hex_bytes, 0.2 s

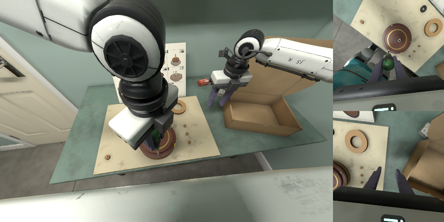R 231 402 336, 0 100 1, 100 0 10, 50. L -32 307 120, 0 100 0, 59 0 81, 33. Base. Camera 532, 0 81 59, 100 0 0

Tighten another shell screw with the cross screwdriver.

8008008008008008009BE7FF7FD8538017FB7F3D2D800800800
